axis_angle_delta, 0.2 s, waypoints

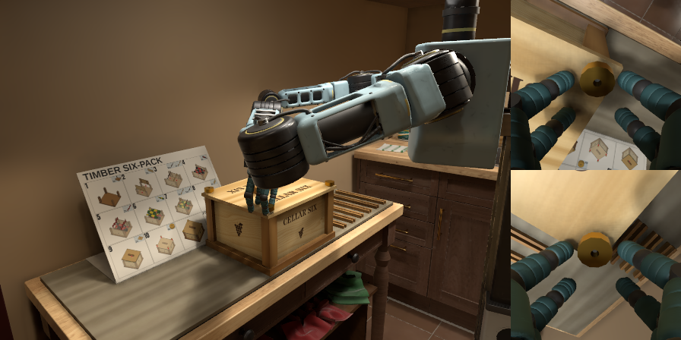R 589 -188 199, 4 -8 -100, 93 37 0, 35, tips 19 -26 131, 19 26 131, -19 26 131, -19 -26 131. L 441 148 198, 8 2 -100, -18 98 0, 34, tips 19 25 131, 19 -25 131, -19 -26 132, -19 25 131. Base. Camera 16 906 533, 48 -83 -27, -87 -49 -3

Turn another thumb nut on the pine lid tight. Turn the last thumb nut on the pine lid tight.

right position: -0.1 0.0 -0.1; rotation: 0.24 0.23 -0.94 1.6; gripper: 2.8; thumb: 0.0 0.3 0.0; index: 0.0 -0.2 0.0; middle: 0.0 -0.2 0.0; ring: 0.0 0.2 0.0
left position: 0.0 0.0 0.0; rotation: -0.01 0.06 -1.00 1.0; gripper: 2.9; thumb: 0.0 -0.2 -0.1; index: 0.0 0.1 0.0; middle: 0.0 0.3 -0.1; ring: 0.0 -0.3 -0.1
base: 0.0 0.0 0.0
